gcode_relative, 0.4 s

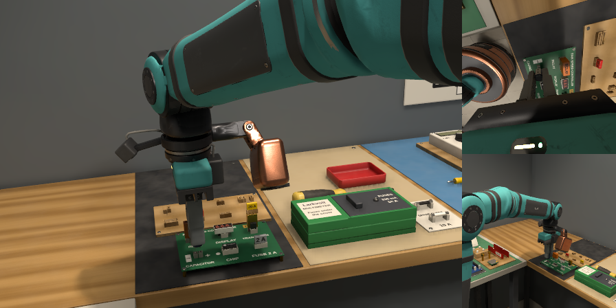R 694 -39 53, 0 0 -100, 94 -34 0, 14. Camera 126 219 391, 82 -47 -33, -51 -86 -6

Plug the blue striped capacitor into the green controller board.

G91 G1 X0.8 Y-0.1 Z-1.8 A0.0 B0.0 C0.0 S0.4
